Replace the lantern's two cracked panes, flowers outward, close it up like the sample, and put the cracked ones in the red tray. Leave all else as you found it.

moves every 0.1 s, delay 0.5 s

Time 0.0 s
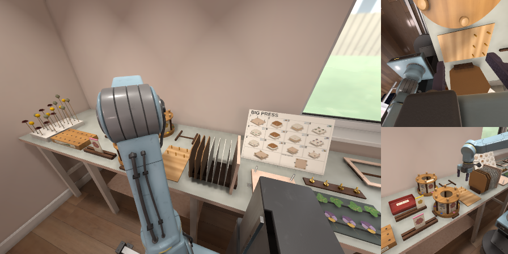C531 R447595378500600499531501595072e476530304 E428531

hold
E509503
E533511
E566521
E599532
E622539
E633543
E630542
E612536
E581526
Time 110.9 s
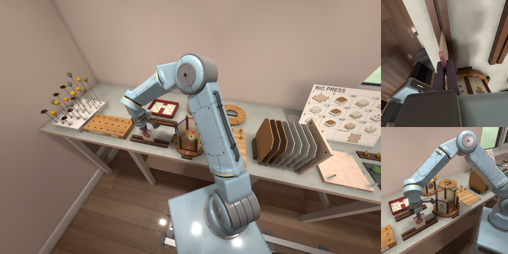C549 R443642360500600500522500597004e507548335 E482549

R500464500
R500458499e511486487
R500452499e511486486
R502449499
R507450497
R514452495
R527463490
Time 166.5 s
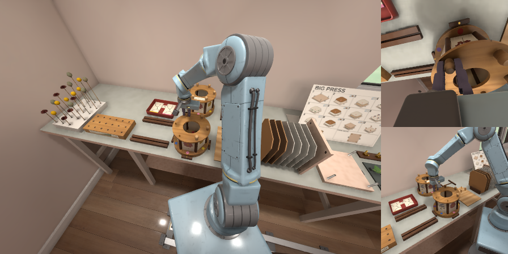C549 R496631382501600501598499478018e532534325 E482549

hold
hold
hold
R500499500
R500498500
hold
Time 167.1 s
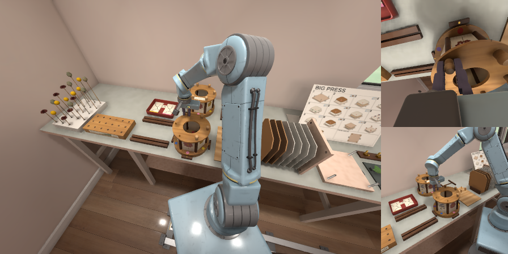C549 R496631381501600500598499478017e532534324 E482549

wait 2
R500492500
R500484500
R500481499e505495493
R500484500
R500491500
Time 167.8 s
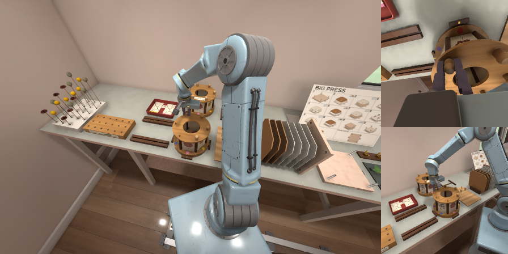C549 R496630381501600500598499478017e532534324 E482549

hold
hold
R500500500
hold
hold
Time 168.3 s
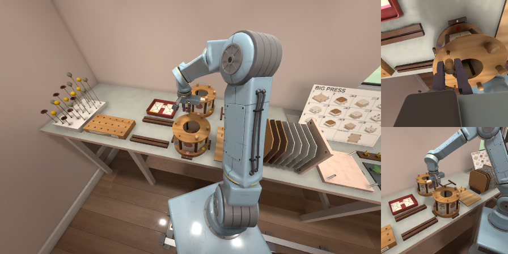C549 R496623381501600500598499478017e534532321 E482549

R500508500
R500517500
R500518501
R500514500
R500508500
R500503500
hold
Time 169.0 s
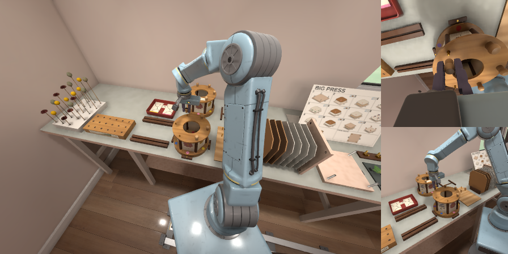C549 R496626381501600500598499478017e534533322 E482549

hold
R500504500
R500507500
R500509500
R500509500
hold
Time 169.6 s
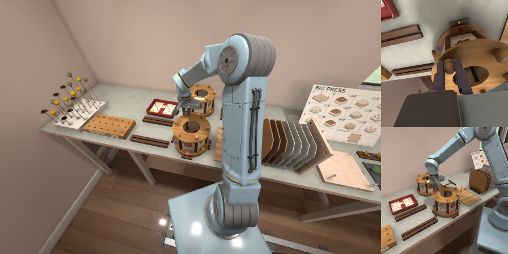C549 R496630381501600500598499478017e533534324 E482549

hold
hold
R500503499
R500499499
R500498499
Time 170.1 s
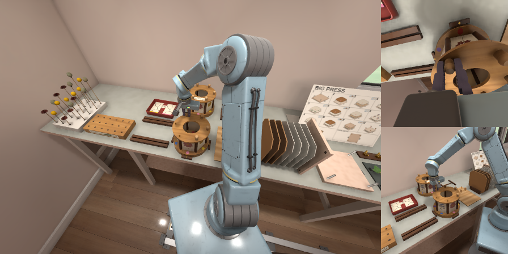C549 R496632382501600501598499478018e533535325 E482549

hold
hold
hold
R500499500
R500498500
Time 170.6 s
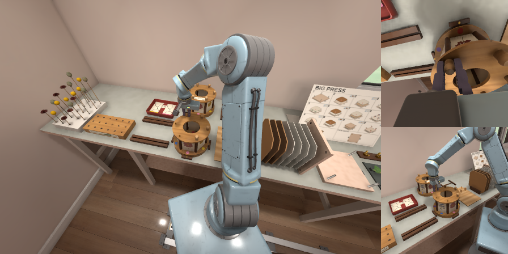C549 R496631381501600500598499478017e533534324 E482549

hold
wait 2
R500492500
R500484500
R500481499
R500484500
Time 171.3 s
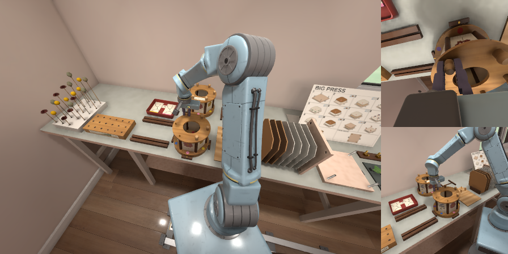C549 R496631381501600500598499478017e533534324 E482549

R500491500
R500497500
hold
hold
hold
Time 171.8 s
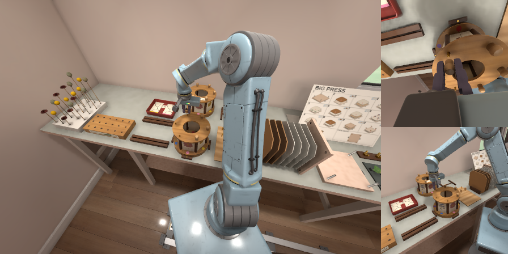C549 R496624381501600500598499478017e533532321 E482549

R500508501
R500516501
R500518501
R500514500
R500508500
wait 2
